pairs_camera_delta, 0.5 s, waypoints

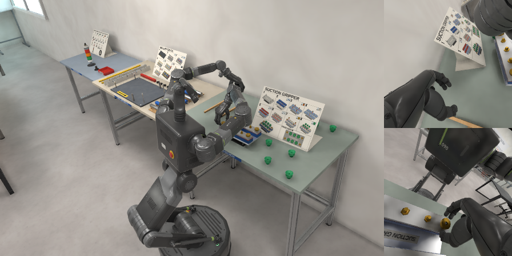R 207 -38 2030, 11 83 55, -87 35 -35, 38, tips 15 21 124, 24 73 126, 6 73 125, -10 40 66, -22 39 60. L 314 -256 2172, 11 83 55, -97 -4 26, 47, tips 15 -16 124, 24 -77 125, 6 -77 125, -10 -41 66, -22 -40 59. Base. Camera 2066, -11 -83 -55

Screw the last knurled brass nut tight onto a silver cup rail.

R: position x=+0 y=+0 z=+0 rotation rx=+0.0 ry=+0.3 rz=-0.2 grip=-9 thumb thumb_x=+0 thumb_y=+4 thumb_z=+0 index index_x=+0 index_y=-6 index_z=+0 middle middle_x=+0 middle_y=-5 middle_z=+0 ring ring_x=+0 ring_y=+0 ring_z=+0 little little_x=+0 little_y=+0 little_z=+0 | L: position x=-1 y=+0 z=+0 grip=+1 thumb thumb_x=+1 thumb_y=+0 thumb_z=+0 index index_x=+0 index_y=+0 index_z=+0 middle middle_x=+0 middle_y=+0 middle_z=+0 ring ring_x=+0 ring_y=+0 ring_z=+0 little little_x=+0 little_y=+0 little_z=+0 | base forward=+0 left=+0 turn_left=+0.0
